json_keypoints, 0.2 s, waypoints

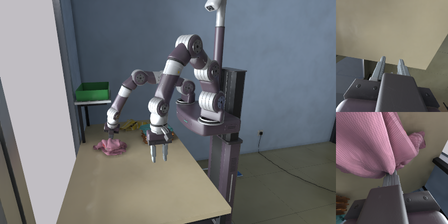R 571 -259 49, 15 -40 -90, 97 -11 21, 3. L 368 342 200, 1 0 -100, -100 0 -1, 36. Base. Camera 534 1082 639, -25 -92 -30, -96 27 0
{"right": {"points": [553.1, -211.0, 157.2, 559.9, -257.7, 46.2, 582.6, -260.3, 51.2]}, "left": {"points": [367.4, 341.8, 319.8, 340.1, 341.7, 199.6, 396.3, 341.9, 200.0]}, "base": [0.0, 0.0, 0.000]}

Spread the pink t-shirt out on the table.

{"right": {"points": [548.9, -194.2, 189.4, 556.7, -240.4, 78.4, 576.2, -242.6, 82.5]}, "left": {"points": [367.6, 343.7, 319.7, 340.1, 342.1, 199.6, 396.4, 342.1, 199.9]}, "base": [0.5, 0.5, 0.000]}
